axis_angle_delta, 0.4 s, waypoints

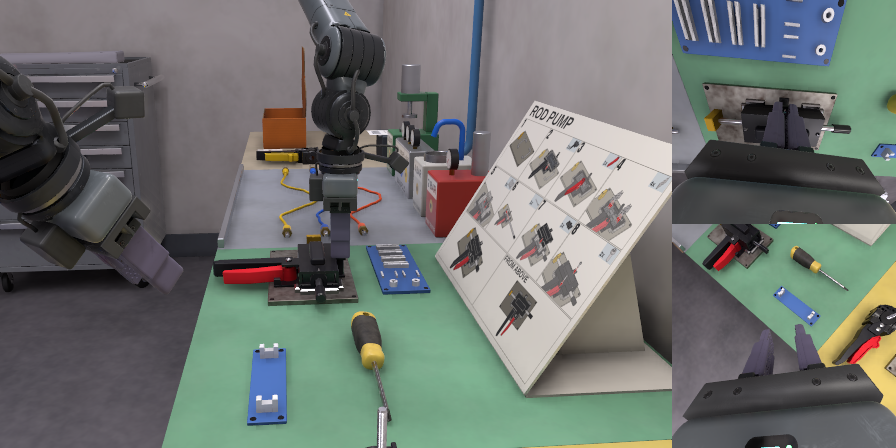R 205 -293 170, 42 49 -77, 76 -64 0, 32. L 414 66 54, 0 0 -100, -11 -99 0, 8. Base. Camera 328 -848 388, 8 95 -31, 100 -9 0

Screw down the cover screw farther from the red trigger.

right position: 0.0 0.0 0.0
left position: -0.1 0.0 0.0; rotation: 0.00 0.00 -1.00 48.5; gripper: 0.0
base: 0.0 0.0 0.0
